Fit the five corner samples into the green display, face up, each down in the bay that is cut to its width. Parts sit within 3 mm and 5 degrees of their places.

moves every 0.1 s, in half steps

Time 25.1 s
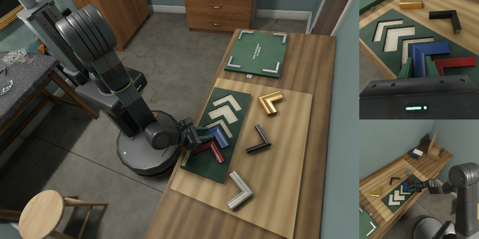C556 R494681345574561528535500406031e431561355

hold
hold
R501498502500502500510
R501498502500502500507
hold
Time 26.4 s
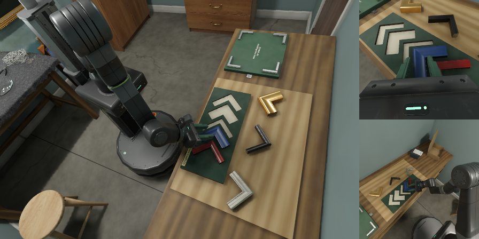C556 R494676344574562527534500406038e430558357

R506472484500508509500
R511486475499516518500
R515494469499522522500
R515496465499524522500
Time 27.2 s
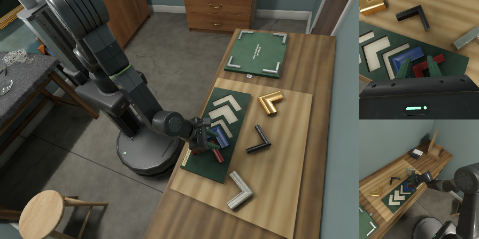C556 R500673330559581502499503400038e430551364

R514496463495532513500
R516496462493532510500
R516496462492534508500
R514498463492534506500
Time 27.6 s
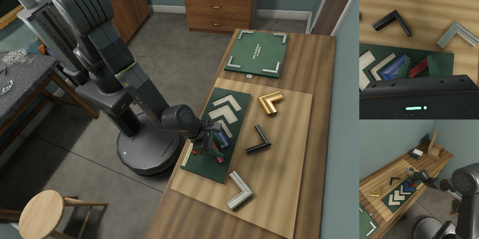C556 R504673321551584484474498403038e432551366

R516496462492534501500
R516496462490536498500
R514496463490536498500
R515498465491534495500e514514496
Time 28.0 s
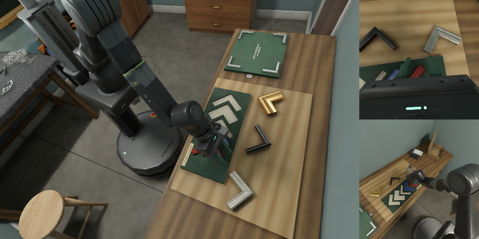C556 R508672313546582466450492414038e436553368

R514496463490534493500e510518493
R515496460489534490500e515518494
R517496464489532485500
R518496466488530483500
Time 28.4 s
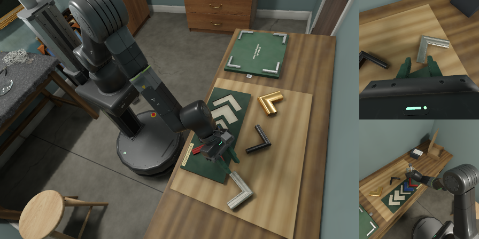C556 R511672304542575449429492430038e439556366

R517496464489530481500
R514498468490526482500
R512498473491522484500
R509500481494518485500
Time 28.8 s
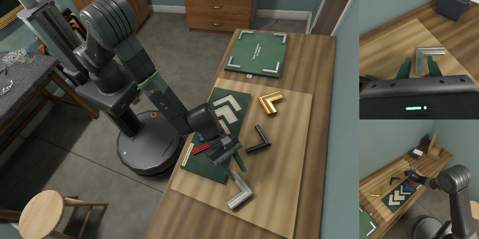C556 R515672297540565436417497445038e443561365

R507502486495512489500
R504502489497506493500
hold
R498498501
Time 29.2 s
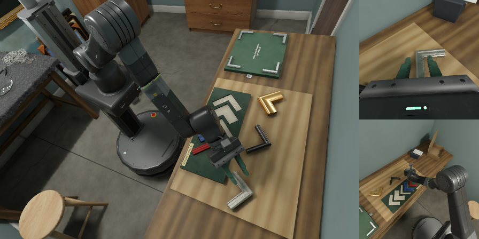C556 R516672295540562433414500448038e444564364

hold
hold
R502508495498500501513
R506518489
R508528488
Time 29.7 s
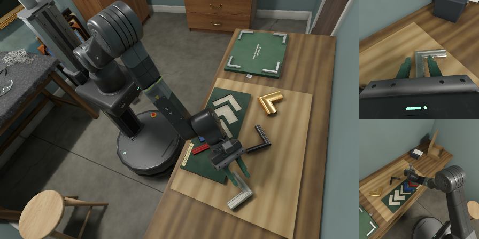C556 R517675293540562433414499448044e445566363

R504532489499502498500
R502530495
R500526500500500500500
R499520503
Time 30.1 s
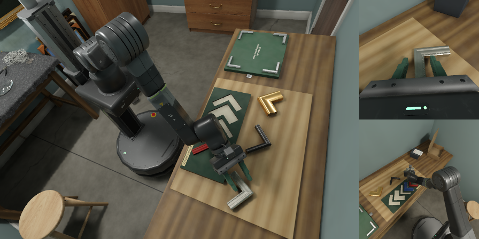C556 R517682292540562432414500449051e447572360

R498514501
R498506501
hold
R499498503
hold
R499498503500500500460
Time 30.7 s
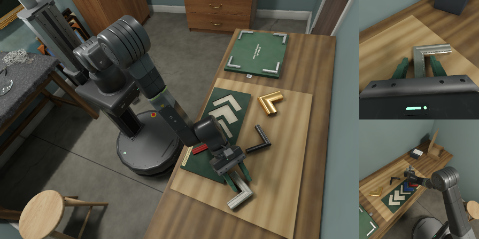C556 R517684292540562433414500449051e447573359

R499498503500500500460
R498498501500500500460
hold
R498498501500500500460
R499498503500500500475
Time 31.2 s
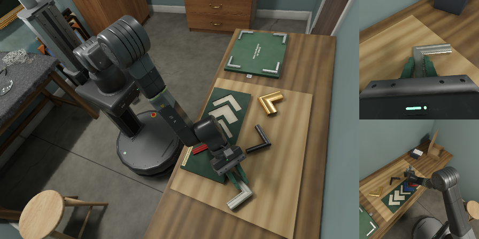C556 R517684292540562433414500449025e447573359

R501496502
R501484502
R500470504500498500500
R496460517502494504500
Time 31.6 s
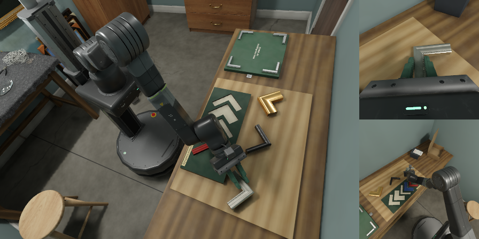C556 R518682292540562433414500449024e447571360

R495460533504490509500
R497468552508482514500
R497482567512476517500
R495490574514474518500
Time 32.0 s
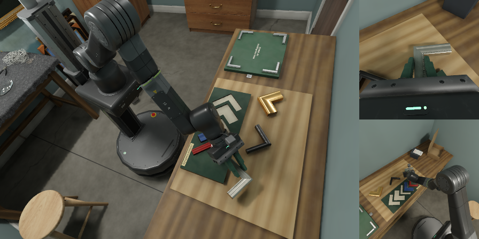C556 R517674303542570442422495438024e444562366

R495492574514472516500
R495492574515470513500
R495494574513468510500
R495496574512468508500e492478521
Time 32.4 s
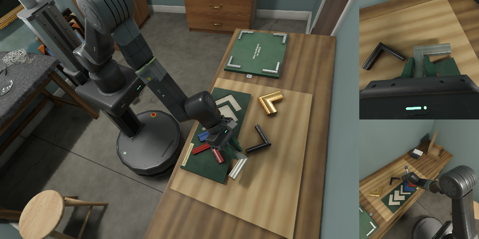C556 R516673319545580460439495421024e442555372

R495496572511468506500e498480525
R496494571510468502500e501482528
R497494573511466500500
R495496574510466498500
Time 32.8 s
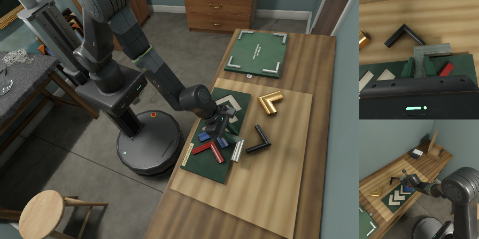C556 R516672334551583479460501408024e441550377

R495496574508466494500
R498496575506468493500
R497496573505468491500
R495496574504468489500
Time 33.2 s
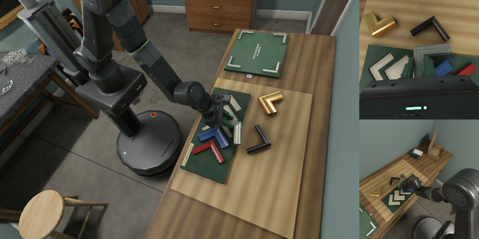C556 R516671351558581497484507402024e441548382

R495498572503468488500
R496498571502470484500
R497498573501472482500
R497498573499472483500
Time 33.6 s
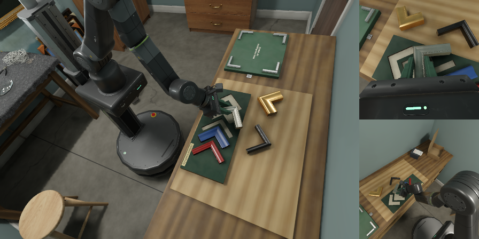C556 R515671366566574512508509401024e443547385

R496500571496472482500
R496502571494474481500
R497504569494476481500
R497510558495480485500
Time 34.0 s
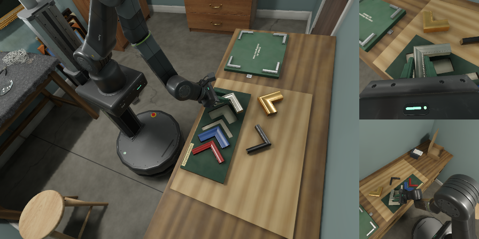C556 R515671382572565523528503404024e447549390

R496518545495486489500
R497524528497492493500
R499528512
R499520503
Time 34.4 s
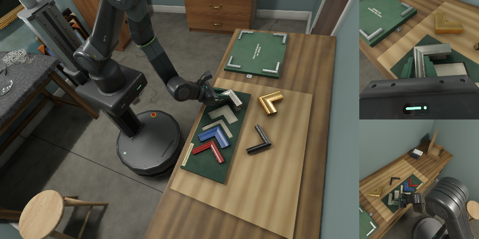C556 R515677388574561527534499406024e453554391

hold
R497498499501500502500
hold
hold
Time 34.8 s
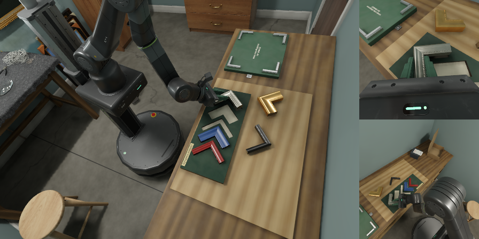C556 R515678388574562527535500406024e453554391

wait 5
R496500500
R496504500
R496508500
R497508499
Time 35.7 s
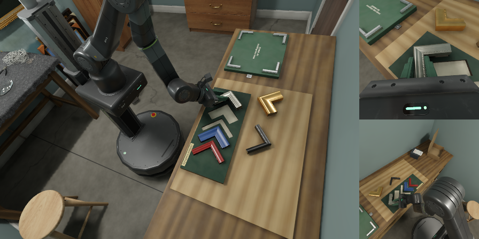C556 R514679388574562527535500406024e454555390

R498508501
R498508501
R498506501
R498506501
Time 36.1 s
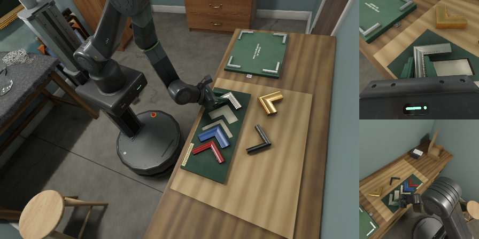C556 R514681388574562527535500406024e455557390

R498504501
hold
hold
R498500501499500498540
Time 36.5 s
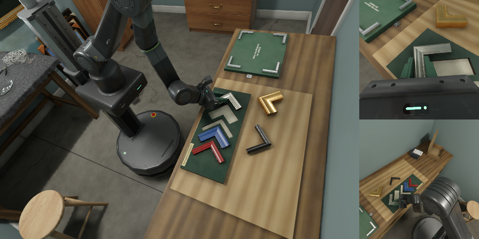C556 R514681388574562527535500406024e456557390

R498500501499500498540
R498498501500500500540
R498498501500500500536
hold
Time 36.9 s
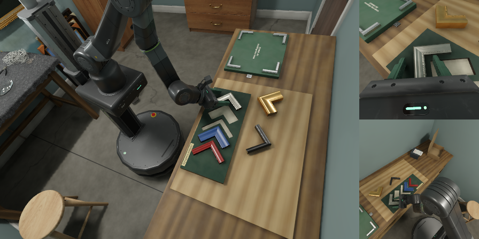C556 R514681388574562527535499406064e456557390

hold
hold
R498494501
R498486501
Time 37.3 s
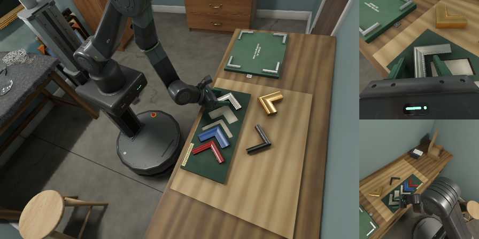C556 R514681388574562527535500406066e456557390

R497474499
R502464499
R523464497500502500500
R548468494500504500500
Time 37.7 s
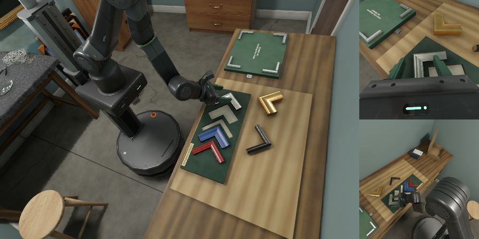C556 R518674388574562526534499406066e452552392

R570478491500506500500
R582484488500506500500
R586490486500508500500
R588492487500508500500
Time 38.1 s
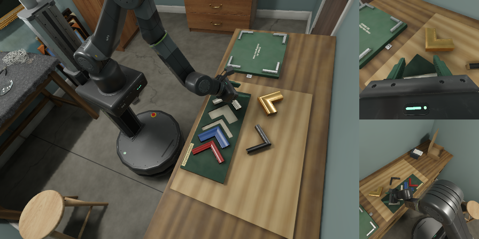C556 R536671385575562522529500404066e455554394

R588494487500508500500
R588496486500508500500
R576500489500506500500
R561502491500506500500
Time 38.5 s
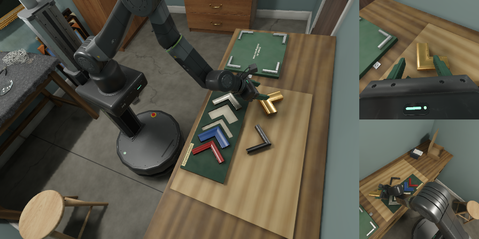C556 R555671382576563519524500403066e461561395

R543504494
R529504496499502498500
R512504497
R502498499
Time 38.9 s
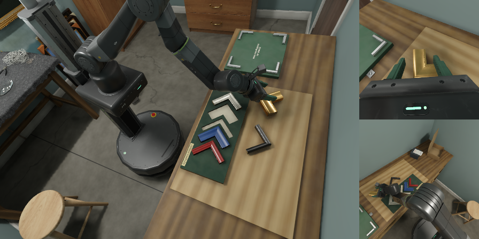C556 R560673381576562517522500403066e464565395

hold
hold
R511506504
R523514507
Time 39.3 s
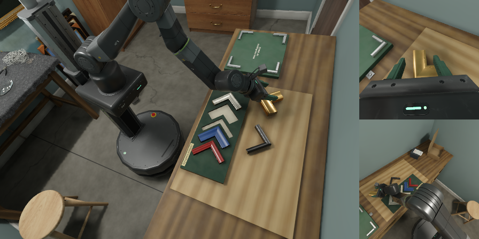C556 R561673382576562517522500403066e464566395

R527524508
R527528506500502500500
R517532504
R505530502
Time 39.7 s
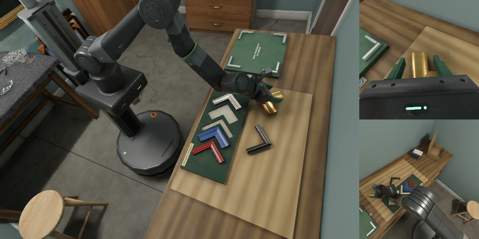C556 R567680383576563517522500402066e469573396

R498524501
R497516499
R497508499
hold
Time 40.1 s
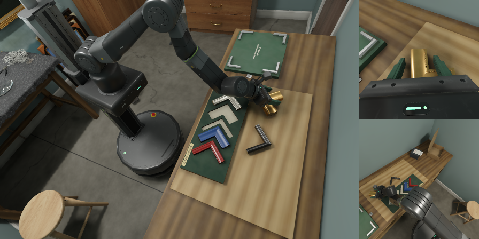C556 R567684383576562517522500402066e471576396

hold
R498498501
hold
R498498501500500500460
R498498501500500500460
R497498499500500500460
R497498499500500500460
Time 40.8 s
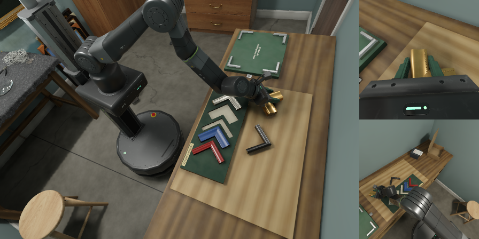C556 R567684383576563517522500402040e471576396

R497498499500500500490
R498498501500500500490
R498490501500500500490
R498476501
R493466499501502502500
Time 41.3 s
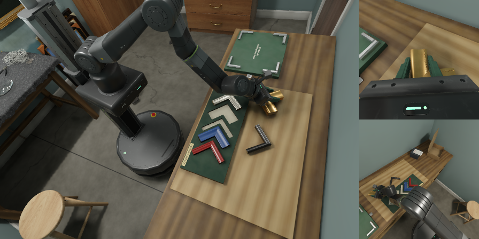C556 R567682383576563517522500402040e470574396

R485464496502508505500
R476468491503518512500
R467482488503526516500
R461490486504530518500
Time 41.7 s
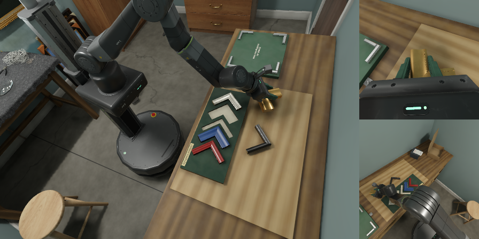C556 R563676381572568509509503400040e466566398

R461494486505532517500
R459496485503532516500
R459496485502532514500
R459494485501534513500
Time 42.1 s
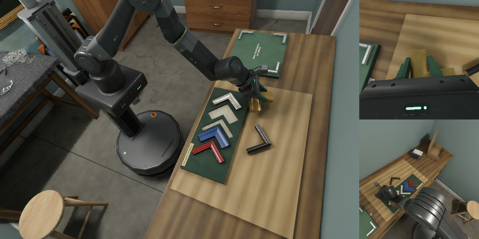C556 R554675378564577494484506401040e462560401

R456496484499536512500
R457496486498536510500e490482511
R457496486497536508500e489484505
R455496483496536506500
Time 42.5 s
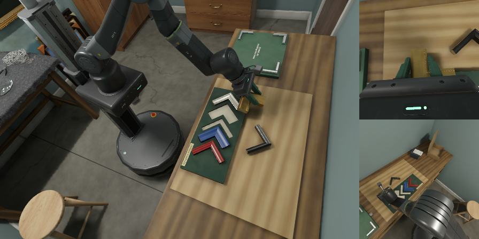C556 R546674375554581477458502409040e460556404

R456494484495536502500
R454498485494536501500
R456496484493536499500
R458494484492536497500
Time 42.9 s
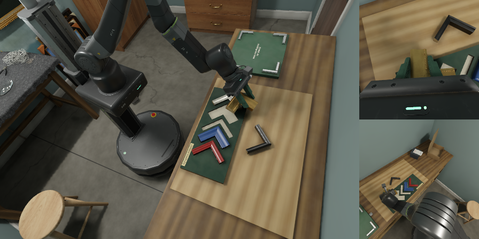C556 R537674371545580460435499424040e458553407

R456494484489536496500
R455496483488534492500
R455496483485532491500
R455496483487532490500
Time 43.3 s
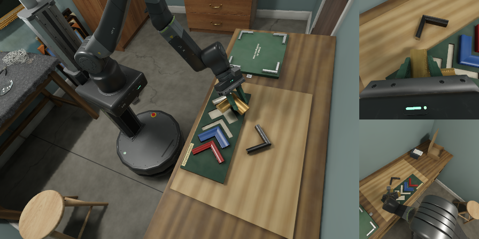C556 R527673367536573442417496444040e458553409

R456496484486532489500
R459500485485528487500
R465508489486522489500
R474518492490514493500
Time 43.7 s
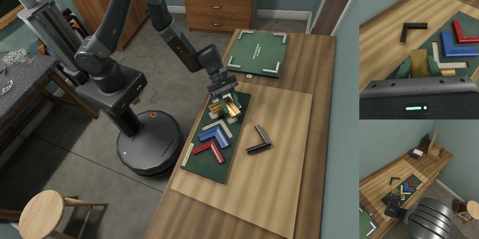C556 R519673364529564429407500462040e461555411

R488526497
R497520499
R497510499
hold
